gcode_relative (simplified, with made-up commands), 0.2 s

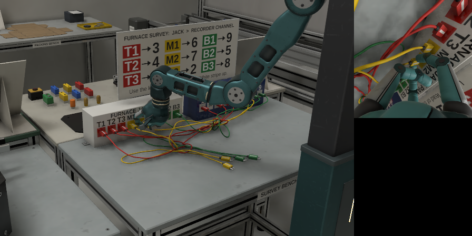R 544 230 56, 69 -1 -72, 72 -1 69, 25, tips 0 29 107, 14 8 149, -15 9 150. Base. Camera -776 1017 730, 76 -53 -39, -56 -82 3

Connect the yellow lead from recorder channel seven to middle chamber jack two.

G91 G1 X4.5 Y0.2 Z-0.7 A0.0 B0.0 C0.0 S10.3
